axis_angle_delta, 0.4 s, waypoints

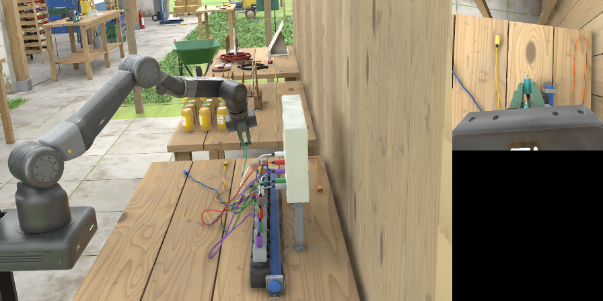R 619 583 145, 12 35 -93, 98 11 17, 14. Base. Camera 742 -1509 794, -9 95 -31, 100 7 -7

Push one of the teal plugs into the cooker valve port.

position: 2.2 -6.6 6.8; rotation: -0.73 -0.45 0.52 38.6; gripper: 0.0
